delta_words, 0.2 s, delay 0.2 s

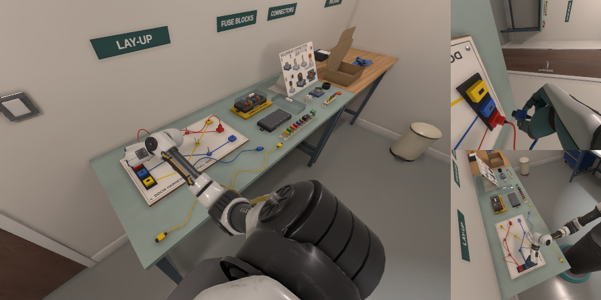R -365 559 492, -54 65 54, -73 -4 -68, 6, tips 16 33 124, 15 62 125, 7 45 62, -10 43 56, -22 42 51. Base. Head -52 45. Camera 680, 0 72 70, 100 0 0

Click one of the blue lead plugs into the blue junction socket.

R right 1 down 32 close 6t500513496i502486496m500499501r500500500l501499501 B500500500 E501500
